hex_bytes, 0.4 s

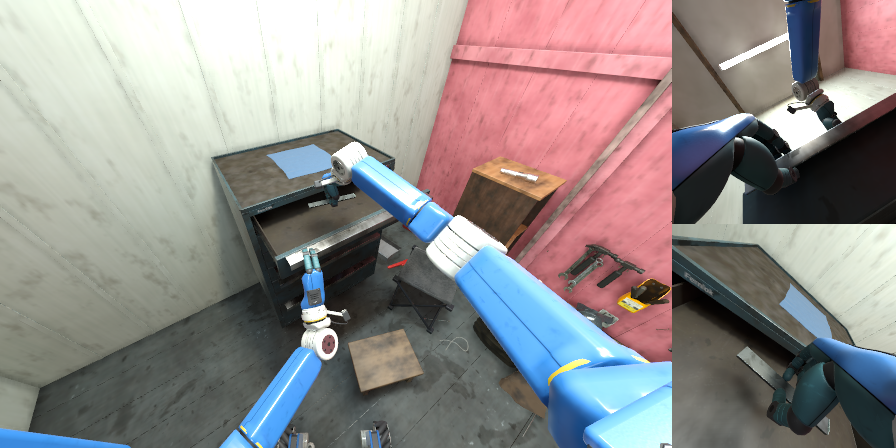R -17 444 614, 0 100 0, -35 0 94, 7, tips 18 32 107, 18 62 108, 7 45 62. L -74 486 416, -25 -2 97, -1 100 2, 13, tips 16 -34 123, 22 -62 125, 5 -62 125. Base. Head -2 41. Camera 1404, 0 66 75, 100 0 0

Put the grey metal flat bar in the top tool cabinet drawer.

805807B578147FB7FFFFF7F38017F2800800800800800800800800800800800800FF58137FF7F3800800800800800800800800800800800
